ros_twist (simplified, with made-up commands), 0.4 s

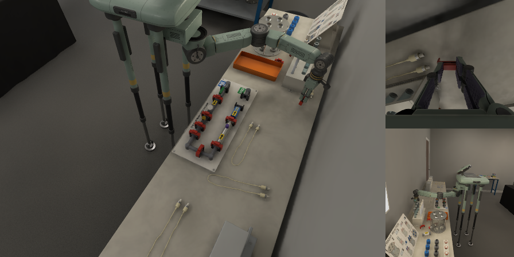R 865 113 61, 0 0 -100, -36 -93 0, 27. Base. Camera 689 -1024 1080, -25 53 -81, 91 41 -1

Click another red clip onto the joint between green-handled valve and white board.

twist: {linear: {x: -0.078, y: -0.087, z: 0.153}, angular: {x: 0.00, y: 0.00, z: -0.35}}
gripper: {position: 0.000}
cmd_vel: {linear: {x: 0.000, y: 0.000}, angular: {z: 0.000}}
